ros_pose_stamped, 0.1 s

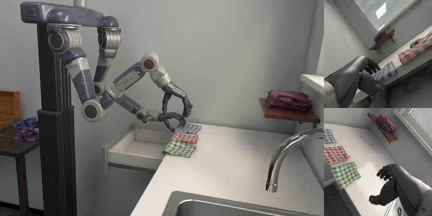R 536 -151 1127, 0 0 -100, 91 42 0, 65, tips 15 7 124, 21 87 126, 4 86 125, -12 87 122, -28 89 109. L 483 282 919, 74 0 -67, -67 0 -74, 45, tips 15 -17 124, 21 -77 126, 4 -77 125, -12 -78 122, -27 -80 110. Base. Camera 749 -1254 1442, -23 94 -25, 97 25 5
right_pose: {position: {x: 0.5359, y: -0.1512, z: 1.1266}, orientation: {x: -0.536, y: -0.844, z: -0.001, w: 0.001}}
right_gripper: {position: 0.0647}
right_thumb: {thumb_x: 0.0150, thumb_y: 0.0068, thumb_z: 0.1244}
right_index: {index_x: 0.0207, index_y: 0.0866, index_z: 0.1255}
right_middle: {middle_x: 0.0038, middle_y: 0.0865, middle_z: 0.1251}
right_ring: {ring_x: -0.0121, ring_y: 0.0867, ring_z: 0.1219}
right_little: {little_x: -0.0279, little_y: 0.0889, little_z: 0.1092}
left_pose: {position: {x: 0.4825, y: 0.2816, z: 0.9195}, orientation: {x: -0.645, y: 0.647, z: -0.288, w: 0.286}}
left_gripper: {position: 0.0452}
left_thumb: {thumb_x: 0.0151, thumb_y: -0.0169, thumb_z: 0.1244}
left_index: {index_x: 0.0211, index_y: -0.0770, index_z: 0.1256}
left_middle: {middle_x: 0.0039, middle_y: -0.0771, middle_z: 0.1254}
left_ring: {ring_x: -0.0124, ring_y: -0.0778, ring_z: 0.1218}
left_little: {little_x: -0.0271, little_y: -0.0797, little_z: 0.1096}
base: {forward: 0.0000, left: 0.0000, turn_left: 0.000}

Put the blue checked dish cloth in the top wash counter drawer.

right_pose: {position: {x: 0.5362, y: -0.1513, z: 1.1265}, orientation: {x: -0.536, y: -0.844, z: -0.001, w: 0.002}}
right_gripper: {position: 0.0648}
right_index: {index_x: 0.0206, index_y: 0.0868, index_z: 0.1255}
right_middle: {middle_x: 0.0039, middle_y: 0.0867, middle_z: 0.1252}
right_ring: {ring_x: -0.0121, ring_y: 0.0869, ring_z: 0.1220}
right_little: {little_x: -0.0277, little_y: 0.0888, little_z: 0.1092}
left_pose: {position: {x: 0.4826, y: 0.2814, z: 0.9196}, orientation: {x: -0.645, y: 0.647, z: -0.289, w: 0.286}}
left_gripper: {position: 0.0355}
left_thumb: {thumb_x: 0.0151, thumb_y: -0.0219, thumb_z: 0.1244}
left_index: {index_x: 0.0211, index_y: -0.0720, index_z: 0.1256}
left_middle: {middle_x: 0.0039, middle_y: -0.0721, middle_z: 0.1254}
left_ring: {ring_x: -0.0124, ring_y: -0.0728, ring_z: 0.1218}
left_little: {little_x: -0.0271, little_y: -0.0767, little_z: 0.1097}
